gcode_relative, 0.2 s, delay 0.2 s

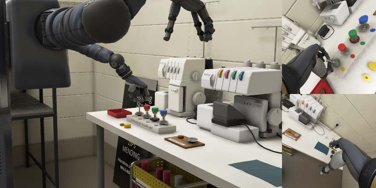R 380 -362 1138, 0 0 -100, 100 0 0, 96, tips 15 -12 123, 21 106 124, 4 106 125, -13 107 122, -28 104 102. L 554 322 831, 0 0 -100, -95 30 0, 3, tips 17 -33 106, 18 -57 108, 7 -44 64, -10 -42 57, -22 -41 52. Base. Camera -169 -1252 1134, 42 90 -15, 91 -42 1

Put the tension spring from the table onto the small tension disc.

T2 G91 G1 X0.9 Y0.8 Z-2.7 A0.0 B0.0 C0.0 S0.0
